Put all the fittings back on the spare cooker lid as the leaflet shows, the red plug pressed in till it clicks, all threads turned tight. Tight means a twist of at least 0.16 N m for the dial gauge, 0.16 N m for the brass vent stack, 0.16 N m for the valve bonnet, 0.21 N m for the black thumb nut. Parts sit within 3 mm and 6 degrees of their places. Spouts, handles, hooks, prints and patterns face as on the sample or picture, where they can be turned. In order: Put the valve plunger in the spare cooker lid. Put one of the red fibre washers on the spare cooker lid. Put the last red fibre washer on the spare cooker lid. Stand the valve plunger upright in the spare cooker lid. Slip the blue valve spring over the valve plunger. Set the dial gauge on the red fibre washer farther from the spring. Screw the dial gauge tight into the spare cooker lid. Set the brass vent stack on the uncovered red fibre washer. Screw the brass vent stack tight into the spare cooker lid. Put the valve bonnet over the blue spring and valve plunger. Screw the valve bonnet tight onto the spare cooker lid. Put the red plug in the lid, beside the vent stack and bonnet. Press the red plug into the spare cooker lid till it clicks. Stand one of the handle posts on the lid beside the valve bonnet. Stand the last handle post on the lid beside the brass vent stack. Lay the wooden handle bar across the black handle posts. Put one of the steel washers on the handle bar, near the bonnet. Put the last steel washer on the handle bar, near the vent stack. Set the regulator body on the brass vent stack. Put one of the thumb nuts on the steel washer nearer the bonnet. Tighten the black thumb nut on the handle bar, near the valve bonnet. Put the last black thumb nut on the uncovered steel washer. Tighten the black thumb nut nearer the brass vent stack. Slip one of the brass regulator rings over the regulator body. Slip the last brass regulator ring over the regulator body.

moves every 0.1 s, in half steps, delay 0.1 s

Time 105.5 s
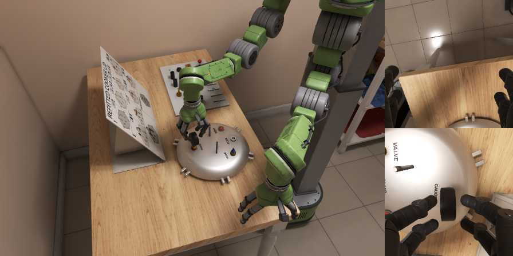C546 R492706442500600500417500444030t518478647i518523646m482524647r482477647e542656500 L547698354500600501400500492126t518574647i518426647m482426647r482574647e583652420

R502496502500394500500
R502498502500394500500
R503498504500394500500
R503498504500392500500
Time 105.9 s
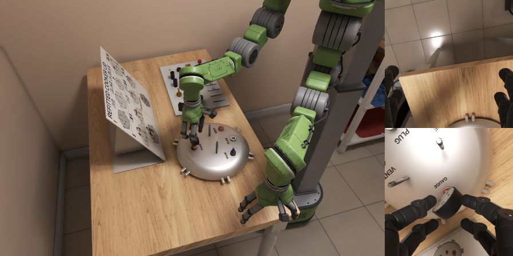C546 R493705442500600500483500402031t518477647i518523646m482524647r482477647e543654500 L547698354500600501400500492126t518574647i518426647m482426647r482574647e583652420

R502498502500392500500
R502500502500394500500
R503500504500394500500
R501498504500394500500
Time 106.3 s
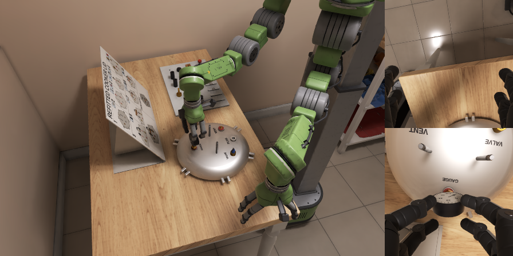C546 R493706442500600500559500420031t518477647i518523646m482524647r482477647e543652501 L547698354500600501400500492126t518574647i518426647m482426647r482574647e583652420

R500496502500394500500
R502498502500394500500
R502498502500392500500
R503498504500392500500
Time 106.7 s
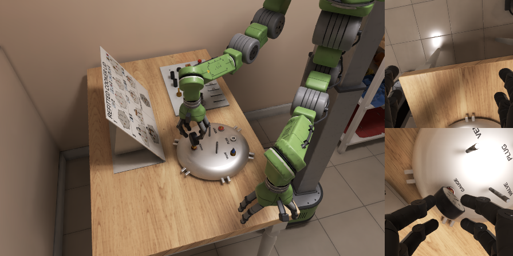C546 R492705442500600500599500487031t518477647i518523646m482524647r482477647e543650501 L547698354500600501400500492126t518574647i518426647m482426647r482574647e583652420

R503502504500400500500
R503518504500434500500
R500532502
R500526502498536500500
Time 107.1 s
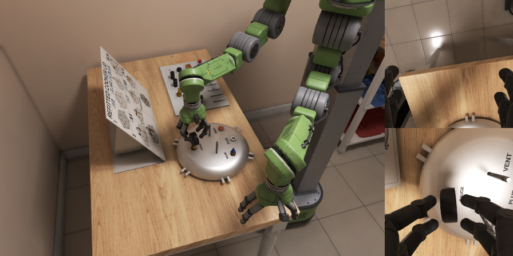C546 R493709442500600501593499537031t518477647i518523646m482524647r482477647e543650501 L547698354500600501400500492126t518574647i518426647m482426647r482574647e583652420

R502510502498586502500
R503504504500608502500
R503500504500612500500m500499500
R502498502500612500500m500498500
